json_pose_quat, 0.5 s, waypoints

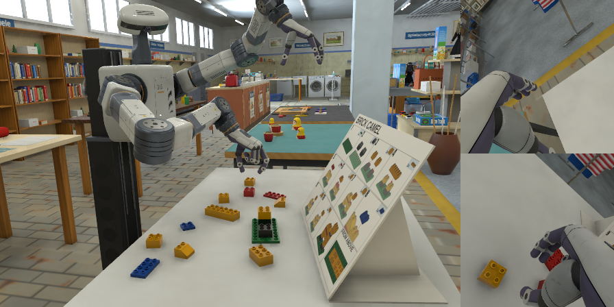R 477 -129 69, 0 1 -100, 100 0 0, 44, tips 15 17 124, 24 76 125, 6 77 125, -10 40 66, -21 39 60. L 630 -11 408, 0 0 -100, -100 0 0, 96, tips 15 12 123, 21 -106 124, 4 -106 125, -13 -107 122, -28 -104 102. Base. Camera 715 -1287 383, -25 94 -22, 97 25 -4
{"right": {"position": [0.477, -0.129, 0.069], "rotation": [0.002, -0.707, -0.707, -0.002], "gripper": 0.044, "thumb": [0.015, 0.017, 0.124], "index": [0.024, 0.076, 0.125], "middle": [0.006, 0.077, 0.125], "ring": [-0.010, 0.040, 0.066], "little": [-0.021, 0.039, 0.060]}, "left": {"position": [0.630, -0.011, 0.408], "rotation": [0.000, 0.707, -0.707, 0.000], "gripper": 0.096, "thumb": [0.015, 0.012, 0.123], "index": [0.021, -0.106, 0.124], "middle": [0.004, -0.106, 0.125], "ring": [-0.013, -0.107, 0.122], "little": [-0.028, -0.104, 0.102]}, "base": [0.000, 0.000, 0.000]}

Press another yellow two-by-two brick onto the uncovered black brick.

{"right": {"position": [0.464, -0.086, 0.067], "rotation": [0.002, -0.717, -0.697, -0.002], "ring": [-0.010, 0.040, 0.065]}, "left": {"position": [0.629, -0.011, 0.408]}}
